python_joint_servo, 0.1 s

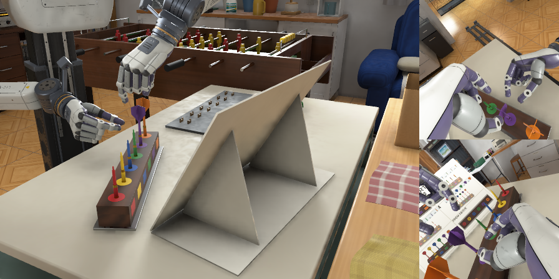R joints -13 24 -40 117 -57 -37 150, 446 -47 106, 62 73 -27, 76 -65 0, 7, tips 15 31 124, 15 63 126, 7 43 74, -10 40 66, -22 39 59. L joints 86 28 -100 91 -66 49 157, 489 -13 185, -26 -2 -97, -18 98 3, 28, tips 15 -18 124, 15 -77 126, 6 -44 74, -10 -40 66, -21 -39 59. Torso joints 725. Base. Camera 1279 -425 448, -72 57 -40, 62 78 0
right.servo_j([-0.220, 0.422, -0.706, 2.048, -0.991, -0.638, 2.613])
right.gripper.move(0.007)
right.move_thumb(0.015, 0.031, 0.124)
right.move_index(0.015, 0.063, 0.126)
right.move_middle(0.007, 0.043, 0.074)
right.move_ring(-0.010, 0.040, 0.066)
right.move_little(-0.022, 0.039, 0.059)
left.servo_j([1.503, 0.489, -1.750, 1.589, -1.149, 0.861, 2.735])
left.gripper.move(0.028)
left.move_thumb(0.015, -0.018, 0.124)
left.move_index(0.015, -0.077, 0.126)
left.move_middle(0.006, -0.044, 0.074)
left.move_ring(-0.010, -0.040, 0.066)
left.move_little(-0.021, -0.039, 0.059)
torso.move(0.725)
base.move(0.000, 0.000, 0.000)

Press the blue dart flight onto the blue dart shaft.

right.gripper.move(0.008)
right.move_index(0.016, 0.063, 0.126)
right.move_ring(-0.010, 0.040, 0.065)
right.move_little(-0.021, 0.039, 0.059)
left.servo_j([1.507, 0.488, -1.747, 1.587, -1.145, 0.866, 2.735])
left.move_thumb(0.015, -0.017, 0.124)
left.move_index(0.015, -0.077, 0.125)
left.move_middle(0.006, -0.043, 0.073)
